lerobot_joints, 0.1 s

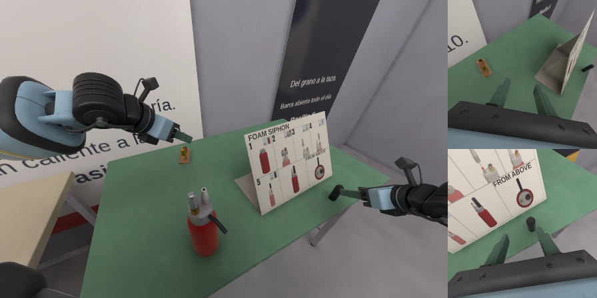R joints 95 71 -76 112 -119 46 29, 583 -330 123, 66 24 -71, 34 -94 0, 57. L joints 121 62 -76 124 -109 69 43, 541 221 288, 66 -28 -70, -39 -92 0, 48. Torso joints 404. Base. Head 12 37. Camera 199 18 523, 78 17 -60, 21 -98 0
{"right_j1.pos": 95.3, "right_j2.pos": 70.9, "right_j3.pos": -75.7, "right_j4.pos": 112.0, "right_j5.pos": -118.7, "right_j6.pos": 45.9, "right_j7.pos": 29.3, "right_grip.pos": 52, "left_j1.pos": 120.9, "left_j2.pos": 62.0, "left_j3.pos": -75.9, "left_j4.pos": 124.1, "left_j5.pos": -108.8, "left_j6.pos": 68.6, "left_j7.pos": 43.2, "left_grip.pos": 44, "t1.pos": 403.9, "forward.pos": 0.0, "left.pos": 0.0, "turn_left.pos": 0.0, "pan.pos": 12.1, "tilt.pos": 37.1}

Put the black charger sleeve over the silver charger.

{"right_j1.pos": 94.9, "right_j2.pos": 68.5, "right_j3.pos": -79.1, "right_j4.pos": 108.3, "right_j5.pos": -123.8, "right_j6.pos": 42.5, "right_j7.pos": 32.9, "right_grip.pos": 52, "left_j1.pos": 122.2, "left_j2.pos": 62.1, "left_j3.pos": -77.4, "left_j4.pos": 124.1, "left_j5.pos": -108.5, "left_j6.pos": 68.1, "left_j7.pos": 43.5, "left_grip.pos": 44, "t1.pos": 403.8, "forward.pos": 0.0, "left.pos": 0.1, "turn_left.pos": 0.0, "pan.pos": 11.9, "tilt.pos": 37.1}
